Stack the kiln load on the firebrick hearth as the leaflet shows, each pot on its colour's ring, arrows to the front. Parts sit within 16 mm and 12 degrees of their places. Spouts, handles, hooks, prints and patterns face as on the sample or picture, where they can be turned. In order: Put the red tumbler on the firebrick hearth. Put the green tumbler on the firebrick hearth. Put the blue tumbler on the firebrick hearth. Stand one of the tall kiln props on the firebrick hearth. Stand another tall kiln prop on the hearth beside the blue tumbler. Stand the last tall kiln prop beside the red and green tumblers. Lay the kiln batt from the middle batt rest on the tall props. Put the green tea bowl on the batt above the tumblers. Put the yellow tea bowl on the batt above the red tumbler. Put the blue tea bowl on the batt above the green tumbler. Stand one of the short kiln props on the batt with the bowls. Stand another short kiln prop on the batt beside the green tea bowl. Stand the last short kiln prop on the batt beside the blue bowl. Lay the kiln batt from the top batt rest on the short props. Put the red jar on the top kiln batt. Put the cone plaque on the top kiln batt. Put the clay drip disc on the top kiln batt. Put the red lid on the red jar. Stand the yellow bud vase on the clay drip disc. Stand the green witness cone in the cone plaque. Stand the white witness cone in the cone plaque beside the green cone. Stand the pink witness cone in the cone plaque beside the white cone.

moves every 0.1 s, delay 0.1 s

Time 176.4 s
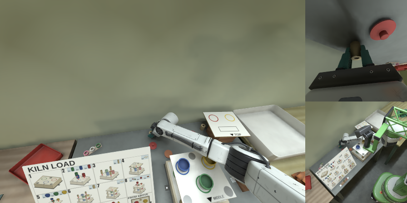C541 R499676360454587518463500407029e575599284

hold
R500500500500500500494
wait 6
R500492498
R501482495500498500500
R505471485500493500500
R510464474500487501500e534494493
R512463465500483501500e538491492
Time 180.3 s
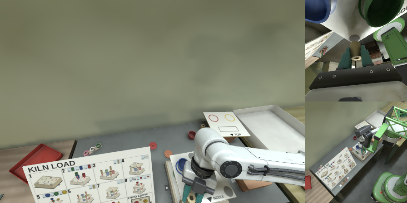C541 R535633266481587454593500463029e627576265

R500508502
R499509501
R500509500
R500508500
R500505500500500500517
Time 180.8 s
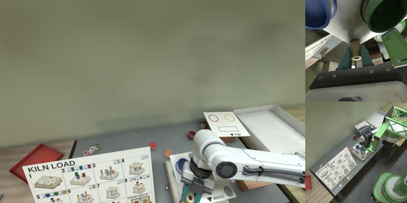C541 R535638267481587454593500463029e627578265

R500502500
hold
hold
hold
hold
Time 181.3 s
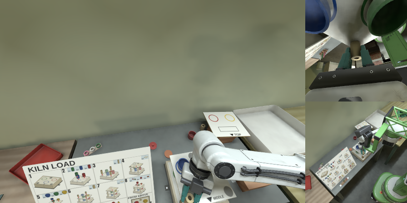C541 R535639267481587453593500463033e626578265

hold
hold
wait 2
R500492500
R500483500
R500474501501500500500
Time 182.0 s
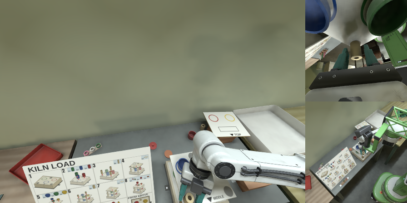C541 R535638267481587453593500463046e627578265

R502469505501501499503
R507475516503504495500
R512487527506507492500
R516498536508508490500
R519503541509509488500
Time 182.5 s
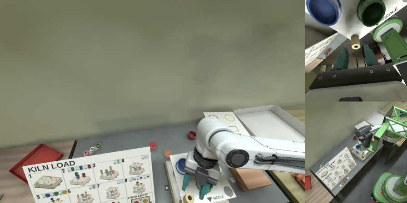C541 R539625276486591461590495456049e628568270

R519505542509510488500
R519506542510510488500
R519506542510510488500
R520505542510510487500
R520505541510510487500
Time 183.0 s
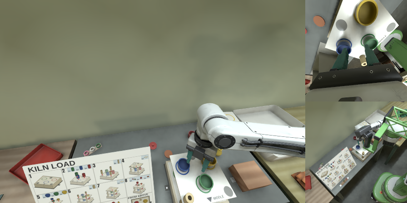C541 R549628299501598479578485439049e626562277

R519505541510510488500
R520507541510510488500
R520509541510510488500
R520514541510510488500
R520519541510510488500
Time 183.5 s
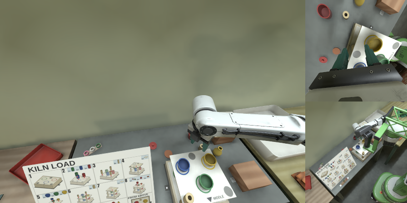C541 R560632321521598494561482422049e620560284

R519523540509510488500
R519525540510510488500
R520526540510510487500
R520526541510510487500e473509516
R519526540510509488500
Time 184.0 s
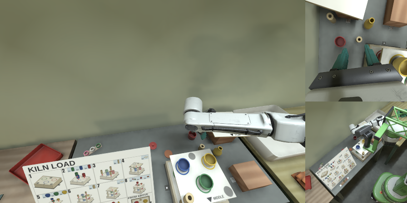C541 R571645343543590504540485410049e607565292

R519526539510509488500
R519525539510510488500
R519525539510510488500
R517522535509508490500
R513519528507506491500
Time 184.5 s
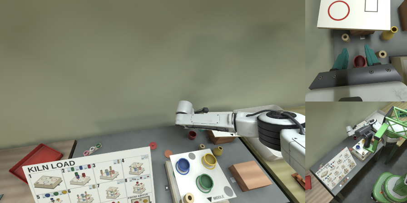C541 R581658365563577509520495402049e586574298

R509513519505504494500
R505508511503502496500
R503504505502501498500
hold
hold
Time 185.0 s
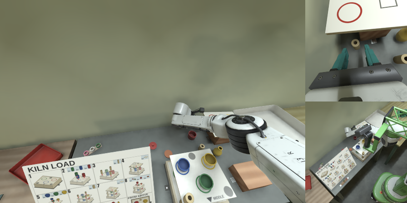C541 R584663372570570510514500401049e574578299

hold
R503503501
R508507502
R512513502
R515516503
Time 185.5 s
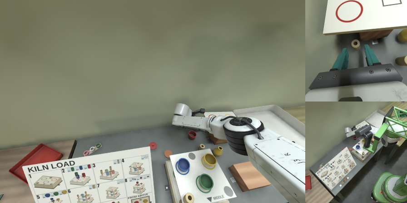C541 R587666373570570510514500401049e573580299

R516517502
R516515502500500500476
R512512501
R506507501
R503502501
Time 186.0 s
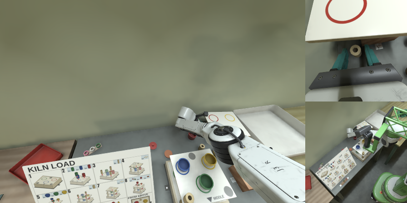C541 R594674374570571510514500401042e560588295

hold
R500500500
hold
hold
R500500500500500500495
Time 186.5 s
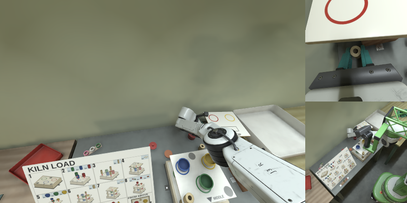C541 R595674374570570510514500401029e559588295

hold
hold
R495497499e514494504
R488493500e519490506
R480491501e506493505
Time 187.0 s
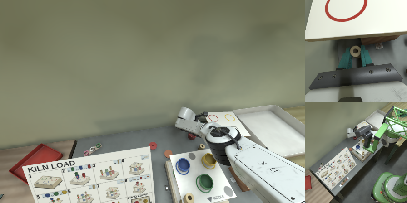C541 R592673374570570510515500401028e563586296

R475493500
R481489495500501500500
R492482491500502500500
R499477486500504501500
R499474475500506501500e546491496
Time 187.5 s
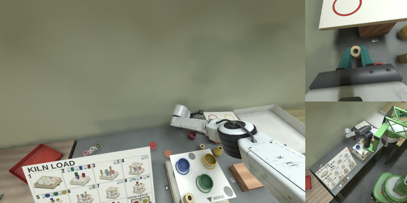C541 R584666372570571509513500401028e569583298

R499472467500507500500e546492492
R499469460499508499500
R499467456499509499500
R499466454500510500500e537486491
R498466454500510500500e533473497
